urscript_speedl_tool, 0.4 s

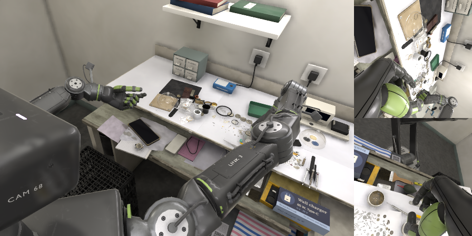R 367 595 536, 7 99 8, -76 11 -64, 5, tips 17 33 106, 18 62 107, 6 43 74, -10 40 66, -21 39 60. L -101 465 649, 96 -27 -9, -29 -86 -43, 13, tips 15 -27 125, 15 -67 126, 6 -44 74, -10 -40 66, -21 -39 59. Camera 1544, 5 67 74, 100 -7 0

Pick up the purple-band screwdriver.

speedl(in_tool([0.002, 0.005, 0.040, 0.00, 0.00, 0.00]), a=5) # right
rq_move(242) # right
set_thumb([0.000, 0.000, 0.000]) # right
set_index([0.000, 0.000, 0.000]) # right
set_middle([0.000, 0.000, 0.000]) # right
set_ring([0.000, 0.000, 0.000]) # right
set_little([0.000, 0.000, 0.000]) # right
speedl(in_tool([0.000, 0.000, 0.000, 0.00, 0.00, 0.00]), a=5) # left
rq_move(221) # left
set_thumb([0.000, 0.000, 0.000]) # left
set_index([0.000, 0.000, 0.000]) # left
set_middle([0.000, 0.000, 0.000]) # left
set_ring([0.000, 0.000, 0.000]) # left
set_little([0.000, 0.000, 0.000]) # left
